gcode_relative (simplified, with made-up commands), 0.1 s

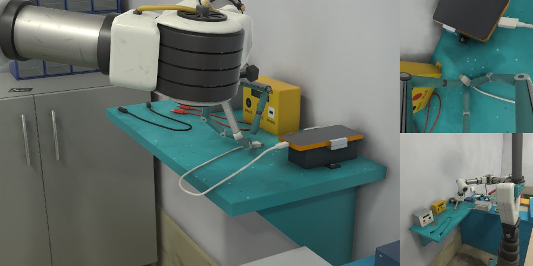R 611 -40 1, 48 7 -87, -86 -13 -49, 19, tips 0 -15 167, 14 8 167, -14 8 167. Camera 190 -1012 375, 29 91 -31, 95 -31 -1

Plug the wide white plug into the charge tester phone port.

G91 G1 X0.4 Y-0.7 Z-2.8 A0.0 B0.0 C0.0 S18.8
